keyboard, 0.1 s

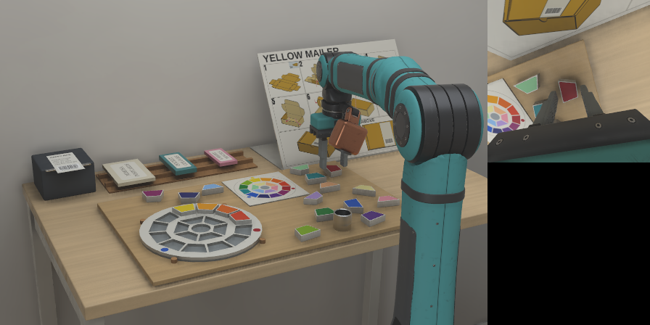R 214 624 1634, 0 100 0, 95 0 33, 44. Camera 667, 0 36 93, 100 0 0

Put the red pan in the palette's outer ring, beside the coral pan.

> f1
